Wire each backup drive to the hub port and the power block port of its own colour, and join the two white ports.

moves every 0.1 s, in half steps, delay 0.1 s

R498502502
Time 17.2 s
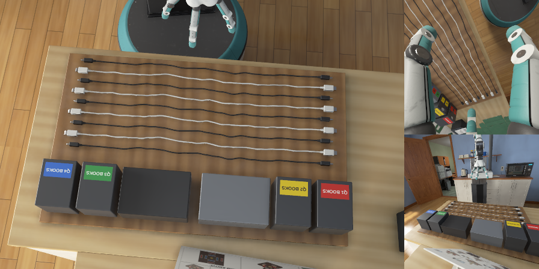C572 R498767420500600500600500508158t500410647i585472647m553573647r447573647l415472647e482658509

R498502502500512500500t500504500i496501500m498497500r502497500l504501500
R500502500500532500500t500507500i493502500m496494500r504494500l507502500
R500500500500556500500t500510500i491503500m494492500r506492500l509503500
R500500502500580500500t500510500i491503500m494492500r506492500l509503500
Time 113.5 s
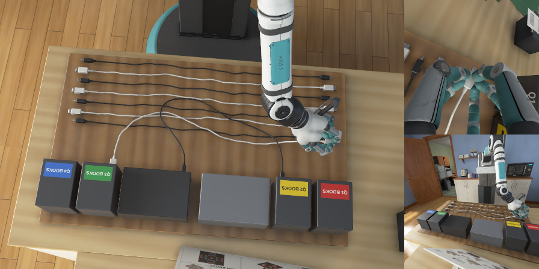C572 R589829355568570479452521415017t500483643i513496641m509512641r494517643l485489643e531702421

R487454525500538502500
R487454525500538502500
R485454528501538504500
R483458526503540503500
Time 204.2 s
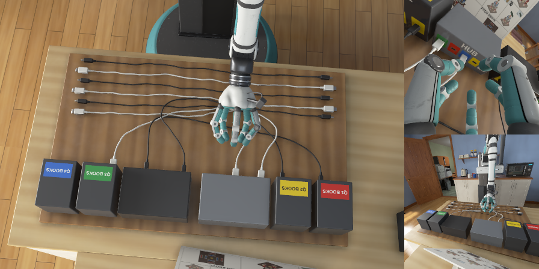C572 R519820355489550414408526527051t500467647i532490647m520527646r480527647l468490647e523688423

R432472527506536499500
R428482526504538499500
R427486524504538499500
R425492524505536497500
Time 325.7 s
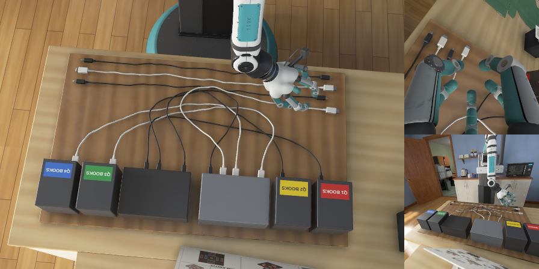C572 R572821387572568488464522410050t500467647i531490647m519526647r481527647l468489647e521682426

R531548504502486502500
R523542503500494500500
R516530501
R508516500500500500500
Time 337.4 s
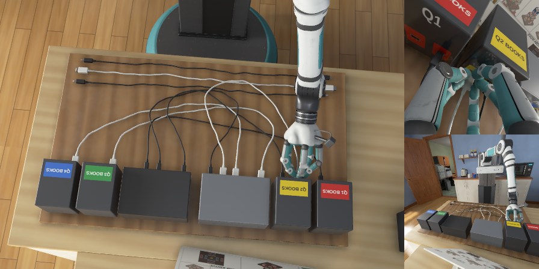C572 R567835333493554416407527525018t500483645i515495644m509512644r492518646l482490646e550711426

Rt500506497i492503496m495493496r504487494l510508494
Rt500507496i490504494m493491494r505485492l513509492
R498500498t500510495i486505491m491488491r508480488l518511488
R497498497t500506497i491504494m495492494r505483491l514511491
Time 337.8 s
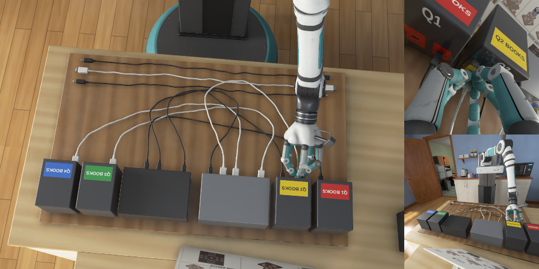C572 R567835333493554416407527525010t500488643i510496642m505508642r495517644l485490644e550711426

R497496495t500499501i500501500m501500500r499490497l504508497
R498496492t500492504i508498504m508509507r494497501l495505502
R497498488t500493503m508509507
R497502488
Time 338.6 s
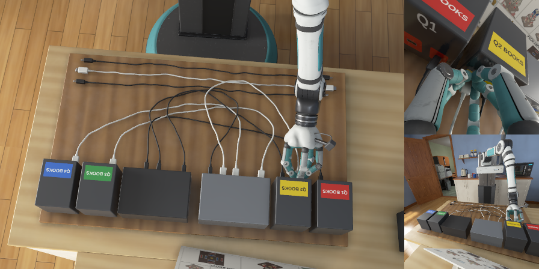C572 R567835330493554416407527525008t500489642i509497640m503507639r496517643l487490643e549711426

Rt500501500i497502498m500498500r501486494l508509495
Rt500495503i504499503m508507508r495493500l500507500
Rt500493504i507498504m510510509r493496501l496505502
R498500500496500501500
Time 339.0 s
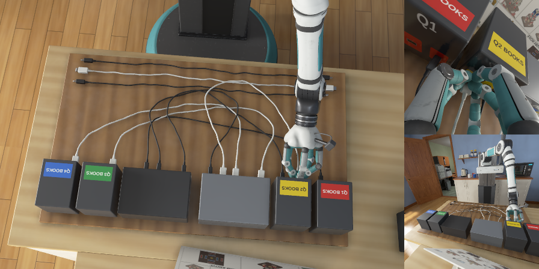C572 R567834331493554416407527525007t500487643i512497643m501504639r496517644l486490644e549711426

R498504500490500500500t500499501i500499500m503504503r498493498l502506498
R498506502484500501500t500508496i490503494m495493494r505485492l513510492
R498508502482500502500t500514492i481506488m489484487r510478486l521512486
R498506502482500500500i483505489m491486489
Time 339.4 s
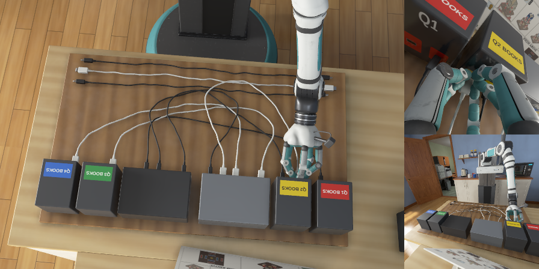C572 R567835331493548412407528523010t500488643i511496642m505508641r495517644l486490644e550714426

R498504502482500500500t500507496i489504493m494491494r506481489l515512490
R498502500486500501500t500500501i498501499m504502504r499488496l506509496
R498502498t500494503i506498503m509509508r493496501l497506501
R497500495i506498503r494495501
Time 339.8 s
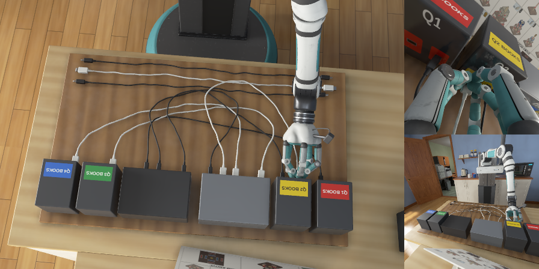C572 R567835331493539408407530520004t500489643i510497642m499502637r498517644l487490644e551719426

Rt500496502i503499502
R497502495t500503499i494502498m499499500r501488496l507508497
Rt500510494i485505491m492490492r507481489l516510490
Rt500513492i482506488m489486488r509478485l520512486
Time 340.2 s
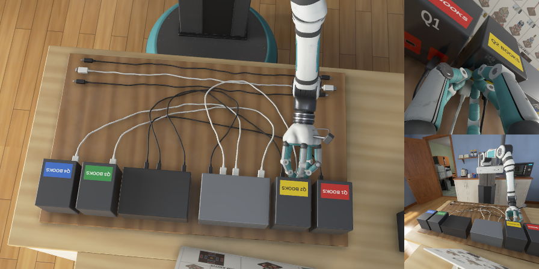C572 R567835331493538408407530520012t500487644i512497643m505508643r495517645l485490645e551719426

Rt500507496i489504493m494491493r506481489l515511490
Rt500499501i499501499m503502502r499488496l505508497
R498500498t500494503i506498503m508509507r494495500l498506501
Rt500494503i506498503m509510507r497498500l498503501
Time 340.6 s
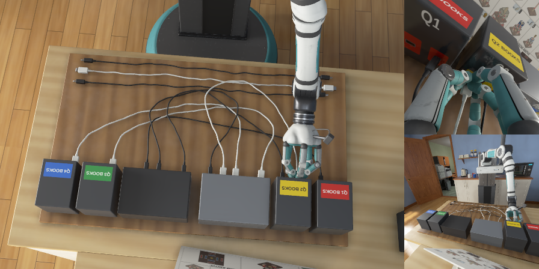C572 R567835330493538408407530520005t500489643i511498642m499503638r497517644l487490644e551720426

R497496497t500490503i509497503m511513507r495502501l494502501
R496494499t500488502i511496502m510514505r493505501l490500501
R497492503t500489501i512496502m509512503r492506501l490500501
R497490505t500491501i512495503r492505501l491501501
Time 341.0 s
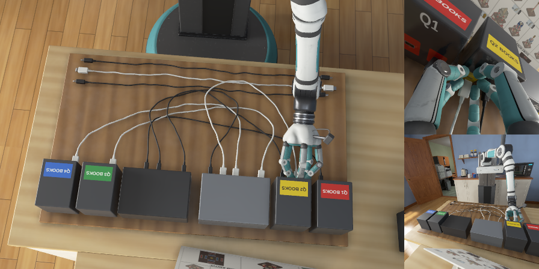C572 R567835330493538408407530520028t500477646i518495644m511517645r491521646l479490646e551719426

R498486509t500494501i512495504r493501501
R499488513504500499500t500499500i511495503m502502500r496499500l498501500
R499492516508500500500t500501500i509496503
R500496518510500500500m501500500
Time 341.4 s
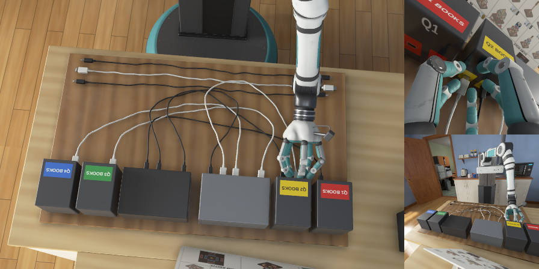C572 R567832332493540409407530520041t500471646i529490647m516523646r484523647l473491646e551716426

R501502522513498501500i499501500
R501508522513498501500i496502499
R500516520510498500500i495502499
R499522516508500498500
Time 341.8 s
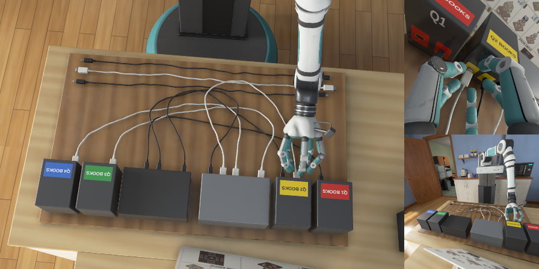C572 R567833337493547412406527522040t500472646i529490647m517523646r483523647l473491646e552711427

R499526513
R500522508
R499516504
R500508500
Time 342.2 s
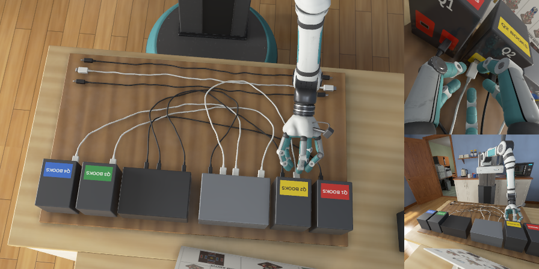C572 R567838339493550414406527523040t500472646i527491647m517523646r483523647l473491646e552713427

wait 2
Rl501500501
hold
Rt500503500i497501500m498498500r502497500l502501500
R498502498t500504500i495502500m497497500r503496500l505502500
R496504493t500504500m497497500
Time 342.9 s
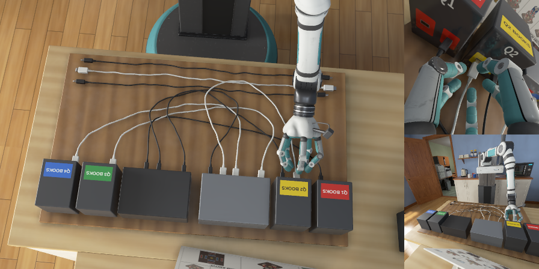C572 R568839338494550414406527523038t500474646i525492647m516522646r484522647l474492647e552714427

R496506489t500502499i496501498m498497499r502497498l505502498
R496504489t500508496i489504494m493490495r507490494l512504494
R496504491t500501500i499500500m500499500r501499500l502501500
R496502493t500505498i493502497m496494497r504494497l507502497
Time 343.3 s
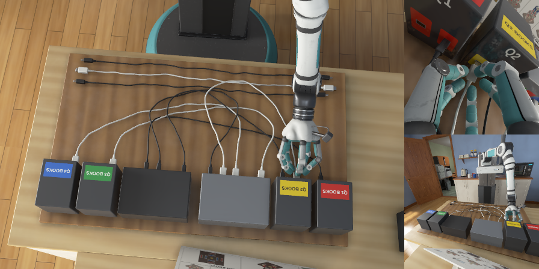C572 R567840336494550414406527523022t500480644i517494644m511515644r489515643l483495644e551716426

Rt500508496i488504493m493490493r507490493l512504493
Rt500497502i504499502m502503502r497504502l495498502
R500500500r494507505l491498504
Rt500492505m506509506r493508506l489498505
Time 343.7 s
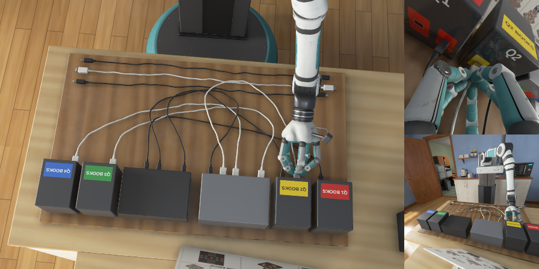C572 R567840335494550414406527523019t500481644i514496643m510513643r490514643l484494644e551716426

Rt500497501m503504502r497503502l492498503
Rt500501500m501501501r500499500l499500501
Rt500505499i497501500m498497500r503496499l506502499
Rt500506500m497496500r504495500l508502499
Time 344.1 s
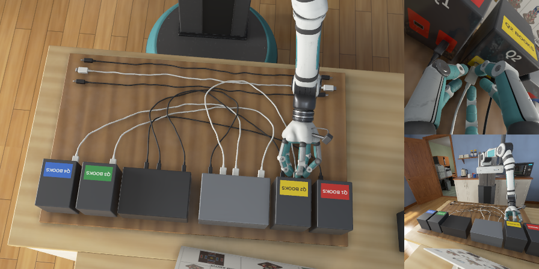C572 R567840335494550413406527523030t500477647i521493646m513518647r486519647l476492648e551716426

Rt500505500i496501500m497495500l507502499
Rt500505500i496501500m497495500r504495500l506502499
Rt500505500i496501500m497495500r500499499l501500499
Ri496501500m499498499r500500499l500500499
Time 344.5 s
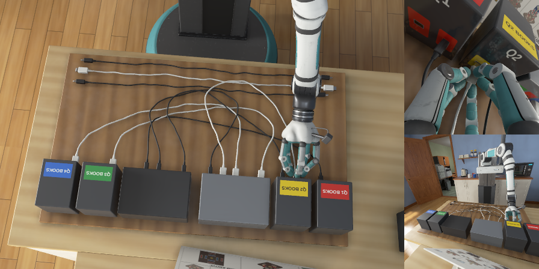C572 R567840335494550414406527523019t500484647i517495646m510514647r489515648l482494647e551716426

Rt500504498i495502498m495494496r505493496l508502497
Rt500510494i488504493m490487491r511485492l517505492
Rt500513492i485505490m488484488r513482488l520507489
Rt500514491i485505490m487482487r514482487l521507487
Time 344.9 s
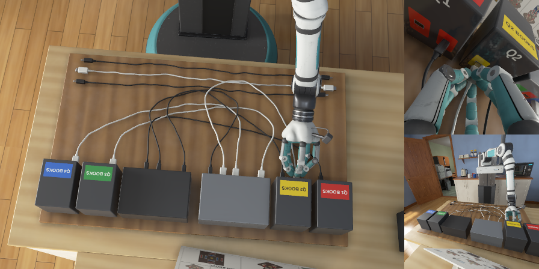C572 R567840335494550414406527523015t500486647i511496644m509512647r490513647l484494647e551716426

Rt500509495i493502496m491488492r509488492l513505493
Rt500505498i500500501m495493496r506493496l507502497
hold
R498498498t500505497
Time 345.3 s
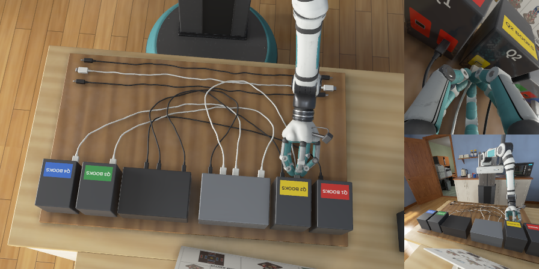C572 R567840336494550413406527522014t500485647i508498642m509512647r490513647l486495646e551716426

R498496498t500506497m494492495r506492495
R498494498
R498492498t500507496i498501499m493491494r507490494l510503495
R499490496t500508496i497501498m492490493r508489493l511504494
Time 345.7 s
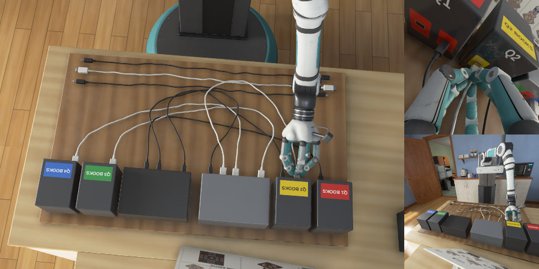C572 R567839336494550414406527523014t500485647i508497643m509512647r491512647l486495646e551716426

R499488496498500500500t500506497i500500499m494493495r506492495l508503496
R499488496
R499488494
R498490492
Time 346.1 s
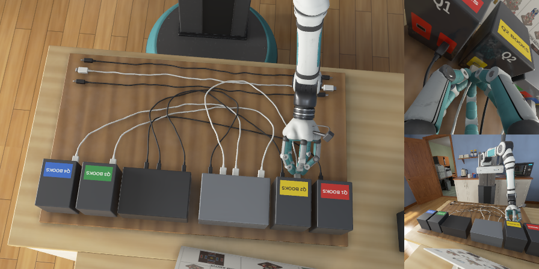C572 R567838336494550414406527522013t500486646i508497642m509511646r491512647l486496646e551714426

R498492492
R498494492
hold
hold
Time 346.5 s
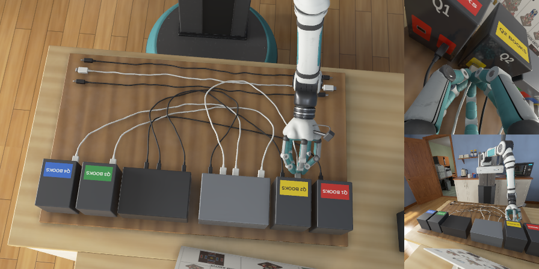C572 R567837336494550414406527522012t500486646i508497642m509510646r491512647l486496646e551713427

R498496490497500495500
R496496491498500490500
R496496489498500490500
R497496486496500493500
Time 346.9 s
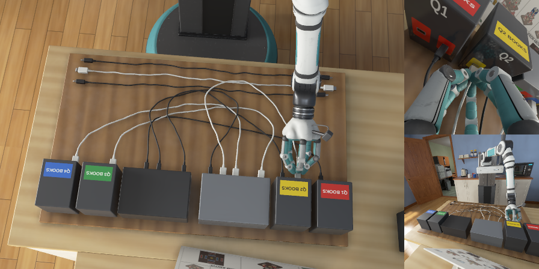C572 R567837336496551414408531522012t500486646i508497642m509510646r491511647l486496646e551713426

R497496484497500495500
R496496480
R497496478
R497496478
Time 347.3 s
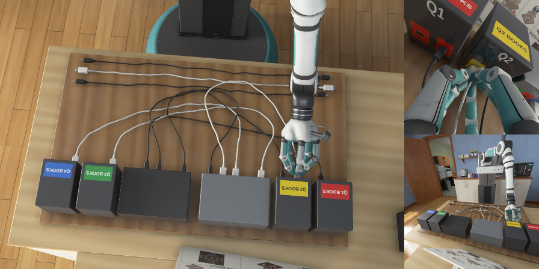C572 R567837335497550414408533522012t500487646i508497642m509510646r491512647l486496646e550712426

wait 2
Ri501500501
R497496488t500502498i503499501m496497497r505496496l505501497
R498498492t500494500i511497504m502505500r499503499l496498500
R499500494t500485501i519494505m508513501r493511500l487495501
